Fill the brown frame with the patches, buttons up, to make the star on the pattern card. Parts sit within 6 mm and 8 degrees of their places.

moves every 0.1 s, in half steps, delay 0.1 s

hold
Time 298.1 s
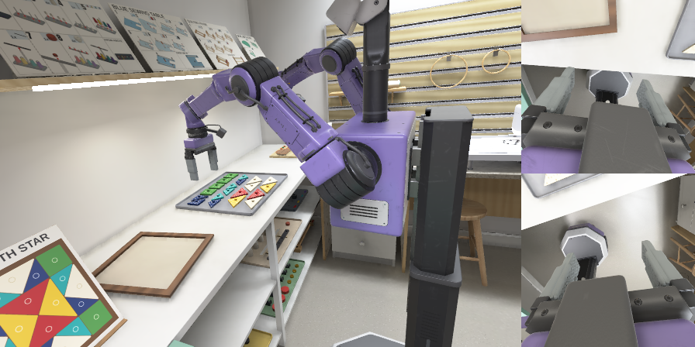C519 R523568567500600500549500587094e563496495 L444578480500600500549500587094e497507417

Re509496505
Re521490515
Re532484524
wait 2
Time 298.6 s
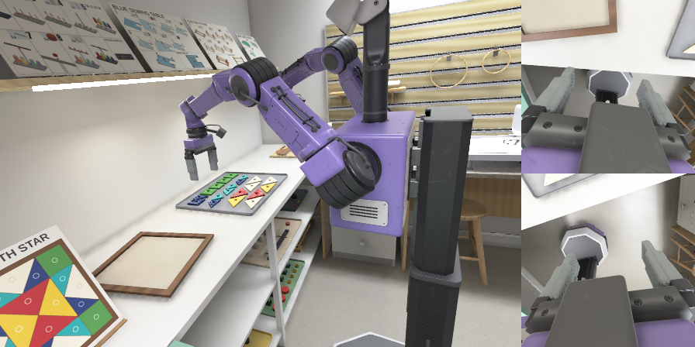C519 R523568567500600500549500587094e565495497 L444579480500600500549500587094e497507417

hold
hold
hold
B500500499
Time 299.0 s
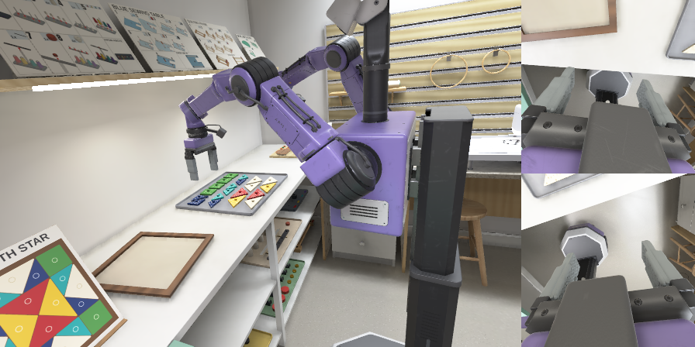C519 R523568567500600500549500587094e567494498 L444579480500600500549500587094e497507417

B500500492
B501500481
R503500501 B501500467
L502500504 B501500455
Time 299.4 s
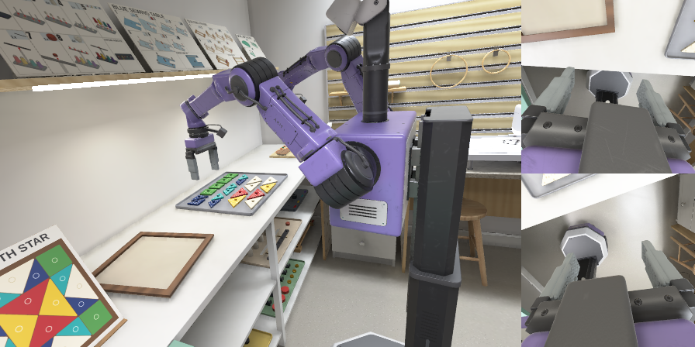C519 R525568568500600500551500586094e568494498 L445579483500600500551500586094e496507419

L503500505 B502500444
R505500502 B502500435
B502500428
R503500501 B502500422
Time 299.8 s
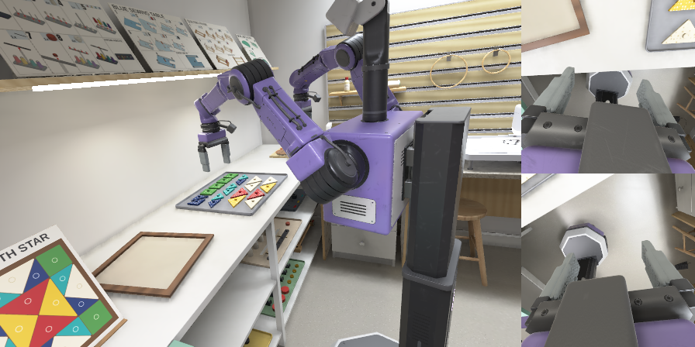C519 R545568575500600500563500578094e578494500 L454579504500600500563500578094e495507432

L503498500 B503500418
B503500416
B503500416
B503500418
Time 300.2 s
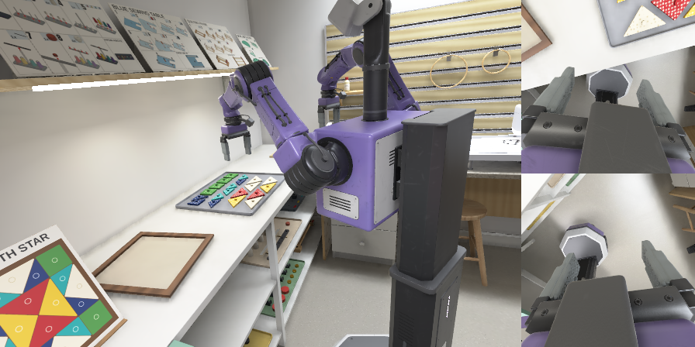C519 R578568581500600500579500562094e592494500 L472579532500600500579500562094e496507453

B503500422
B502500428
B502500436
B502500446
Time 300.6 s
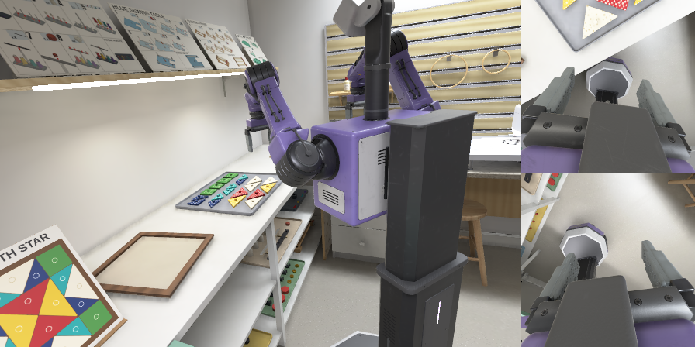C519 R606568580500600500589500545094e606493497 L493579552500600500589500545094e502507472

B501500457
L496500498 B501500469
R496498500 B501500482
B502500492
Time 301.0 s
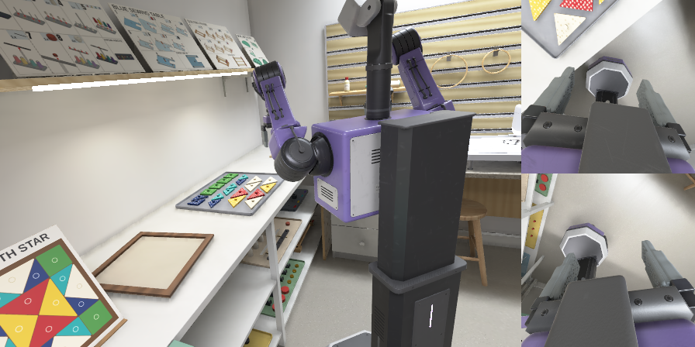C519 R628568575500600500595500531094e614493494 L512579565500600500595500531094e507507483

L495500498 B509500492
R496500500 B521500484
B534499473
R501506509 L502506512 B545498463
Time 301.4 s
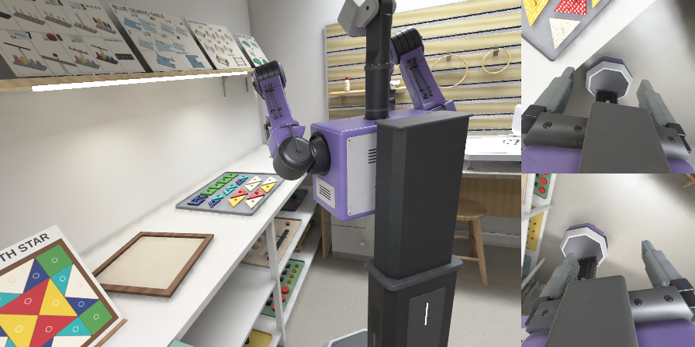C519 R630567576500600501596500528094e614494497 L514578569500600501596500528094e507507488

B555498455
B563497451
B567497446
R502500501 B570496444
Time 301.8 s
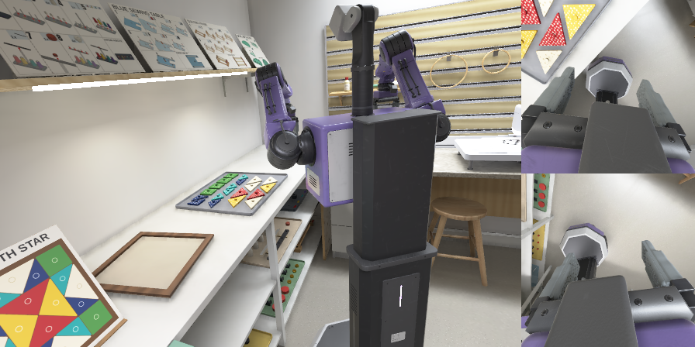C519 R640567588500600500598500518094e616494513 L523578593500600500598500518094e509507517

B570496444
B567497446
B561497452
L500498496 B554498458
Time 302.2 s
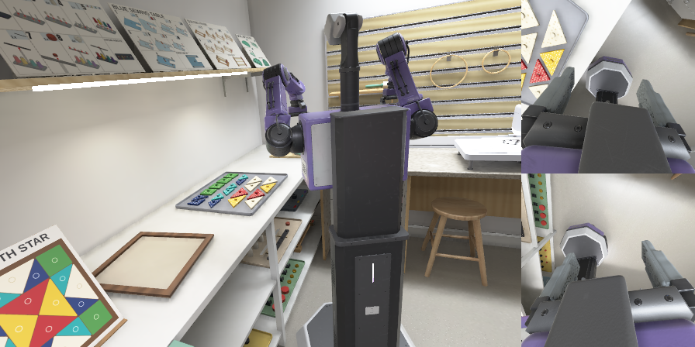C519 R657568604500600500600500502094e621493533 L543579628500600500600500502094e516507554

B545498464
R498498496 B533499474
B520499484
R496498496 L496496494
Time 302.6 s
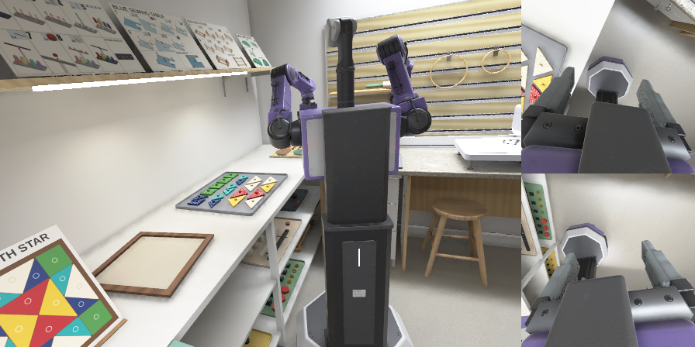C519 R671568615500600500600500491094e627493547 L560579651500600500600500491094e524507579

hold
hold
hold
hold
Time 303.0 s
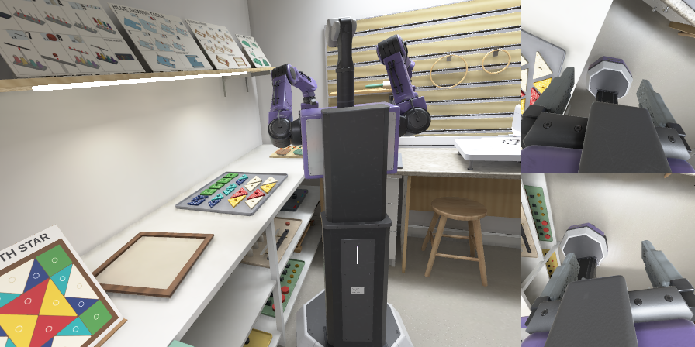C519 R673567616500600500599500489094e627494549 L562578654500600500599500489094e525507581

hold
E510500
E531501
E563503
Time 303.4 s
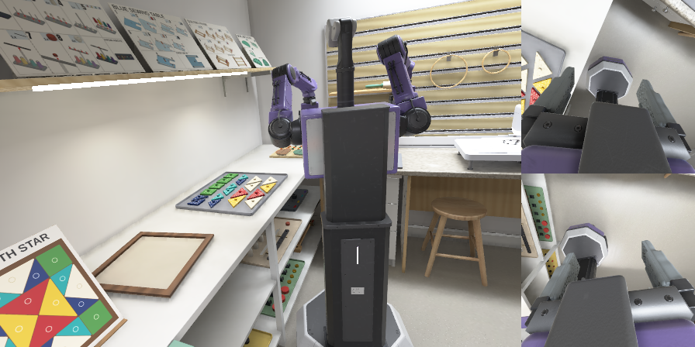C519 R673568617500600500599500489094e627494548 L563579655500600500599500489094e525507581

E597505
E627506
E649507
E660507
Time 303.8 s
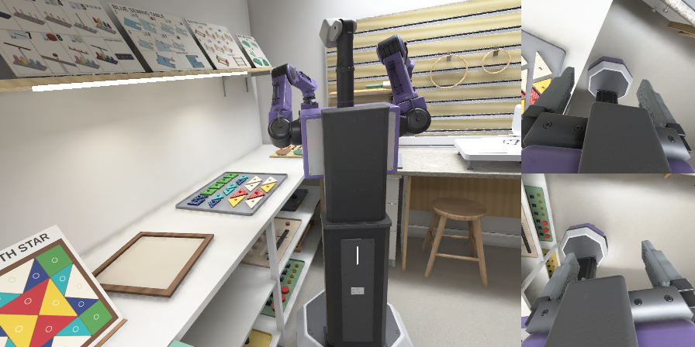C519 R673568616500600500599500489094e627494548 L563579654500600500599500489094e525507581

E661507
E650506
E630505
E600504
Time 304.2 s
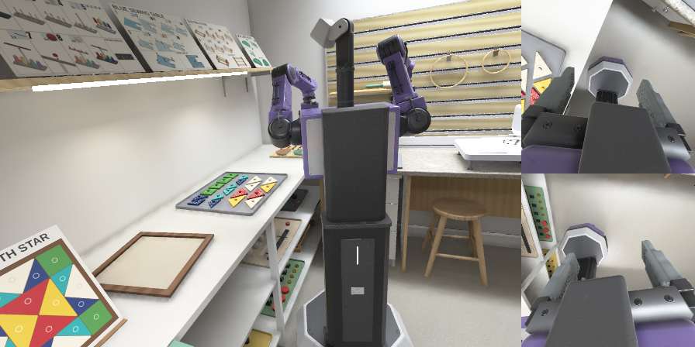C519 R673568616500600500599500489094e627494548 L563578654500600500599500489094e525507581

E564503
hold
hold
hold
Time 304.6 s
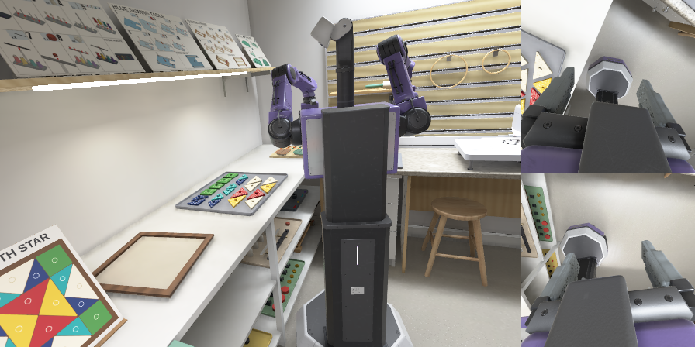C519 R673568616500600500599500489094e627494548 L563578654500600500599500489094e525507581

hold
hold
hold
L487504495500498500460
L469508489500494500460
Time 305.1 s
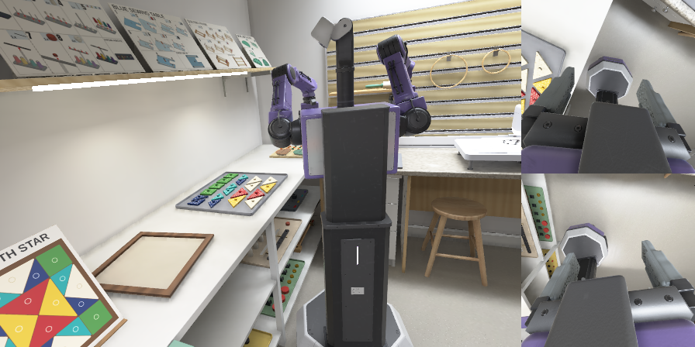C519 R673568616500600500599500489094e627494548 L563578654500600500599500489094e525507581

L445518484500488500460
L424526481500484500467
L398536476500478500500
L379544473500474500500
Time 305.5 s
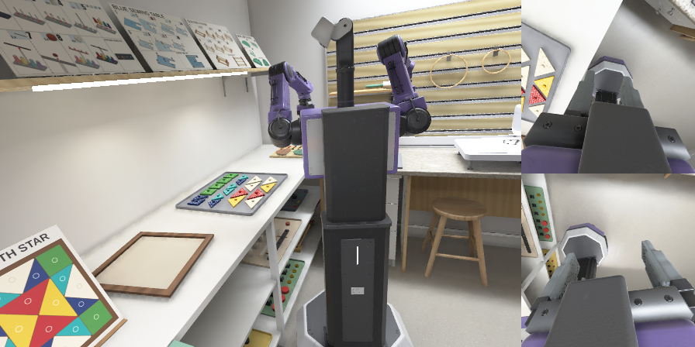C519 R673568616500600500599500489094e627494548 L555581652500600500600500495031e521504579

L364548472500472500500
L359552469500470500500
L357554467498470500500
L357554467498470500500
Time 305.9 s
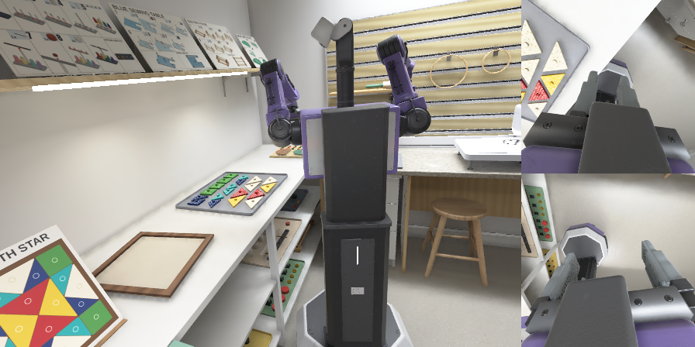C519 R673568616500600500599500489094e627494548 L535588648500600501600500509031e512501575

L357554467498470500500e432498481
L357554469500470500500
L357554469500470500500
L357554467500470500500
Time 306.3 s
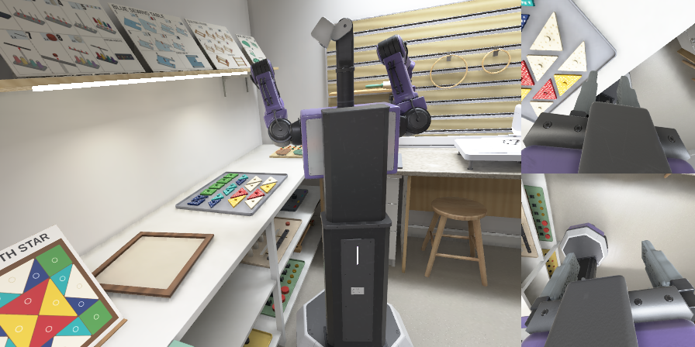C519 R673568616500600500599500489094e627494548 L514597643500600500597500525031e502500572

L357554467500470502500
L357552467500470502500
L357552469500470502500
L357552469500470500500
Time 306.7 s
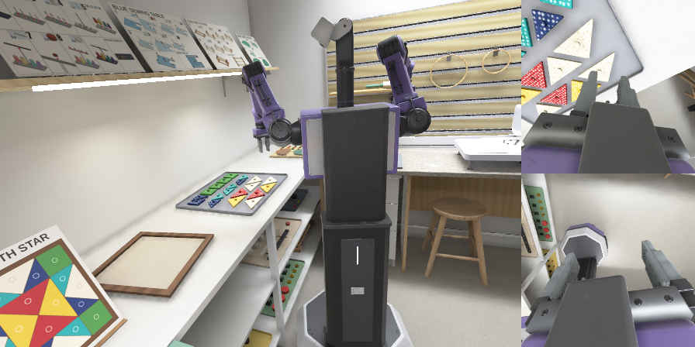C519 R673568616500600500599500489094e627494548 L492605639500600500592499540031e493501570

L355554470498470500500e438530498
L355554468498470500500e436534498
L355554468499470502500e436538500
L357554467500468502500
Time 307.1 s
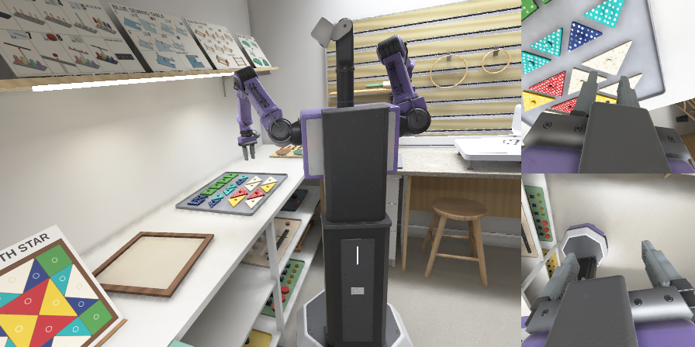C519 R673568616500600500599500489094e627494548 L470613634501600500584499554031e484505570

L357554467500468502500
L357554469500470502500
L355554470500470502500
L358554471500470502500
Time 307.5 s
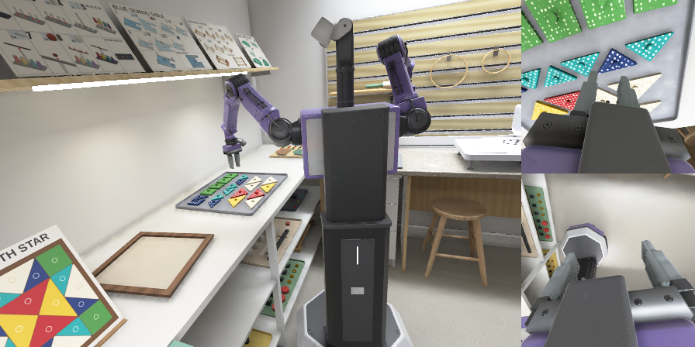C519 R673568616500600500599500489094e627494548 L451620630501600500576500565031e474512570

L370552472500472502500
L385550475500476502500
L414542481500482502500
L437534486500486502500
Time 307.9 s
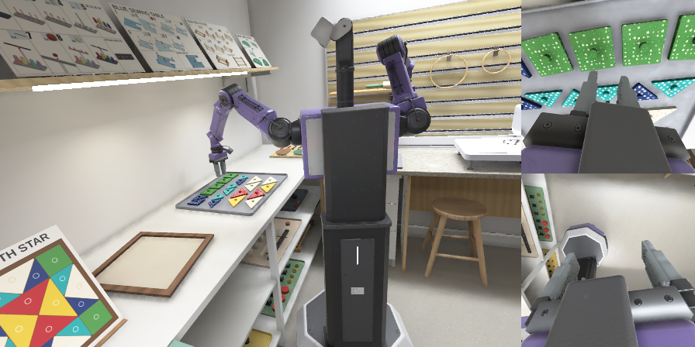C519 R673568616500600500599500489094e627494548 L431628626501600500565500576031e466521570

L463524492
L481516496
hold
hold
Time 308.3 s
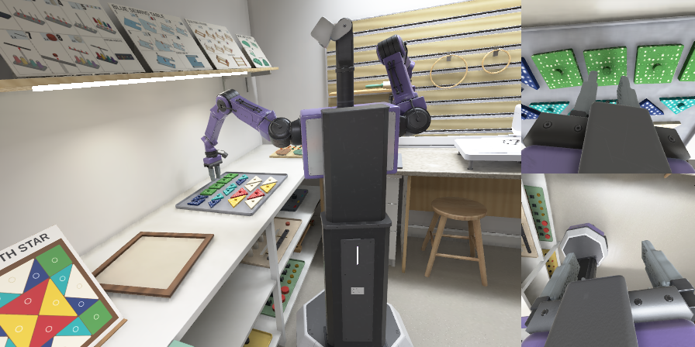C519 R673568616500600500599500489094e627494548 L423633624500600500561500580031e463526571

hold
hold
L500516498
L500532498e488522501
L500542498e486528503
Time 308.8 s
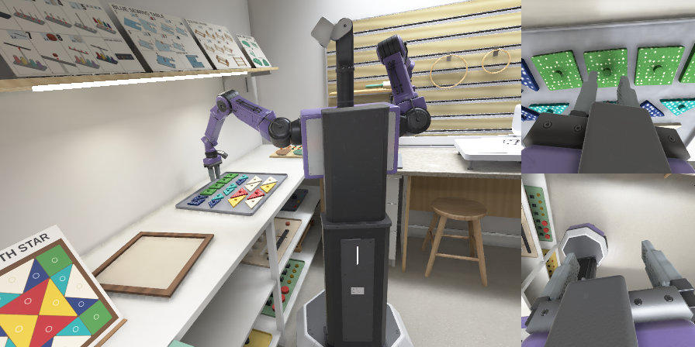C519 R673568616500600500599500489094e627494548 L423634624500600500561500580031e462527571

L500542500e489528505
L500532498
L500522500
hold
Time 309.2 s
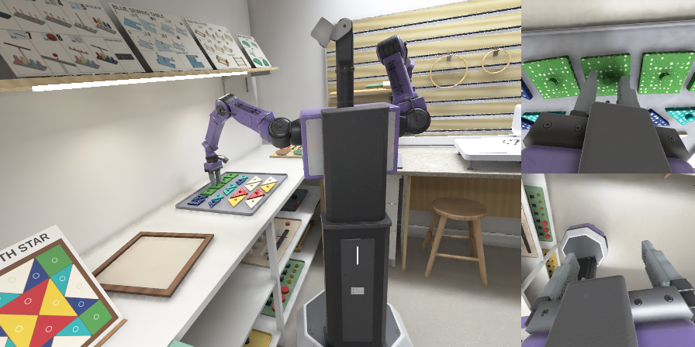C519 R673568616500600500599500489094e627494548 L423639624500600500561500580031e461531572

hold
hold
L500500500500500500468
hold
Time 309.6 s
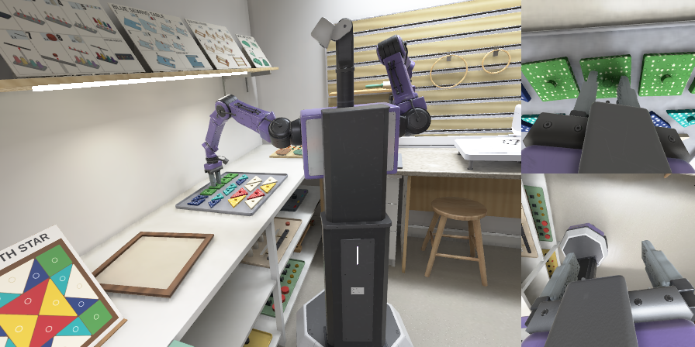C519 R673568616500600500599500489094e627494548 L423641624500600500561500580029e461532572

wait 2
L500496500
L500484500
L501468498
L500448484
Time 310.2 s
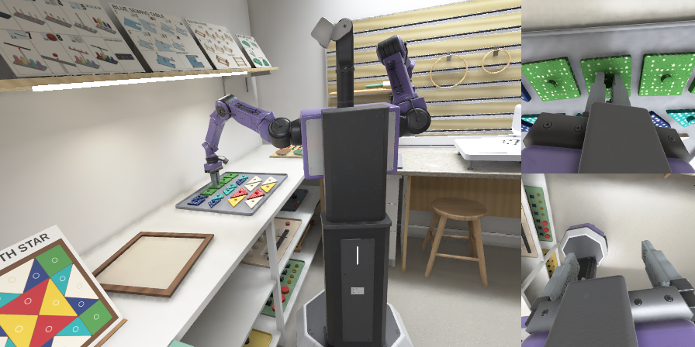C519 R673568616500600500599500489094e627494548 L423640624500600500561500580012e461532572

L500434463
L495440425500498500500
L495454388
L492474358500496498500e517428441
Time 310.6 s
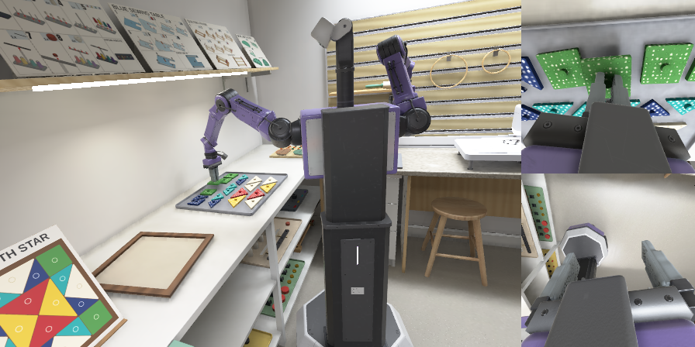C519 R673568617500600500599500489094e627494548 L423632620499600500561500580012e462524567

L491488344e526434453
L491496338498496499500e532442468
L489498336e531452472
L491500336498496500500e527460475
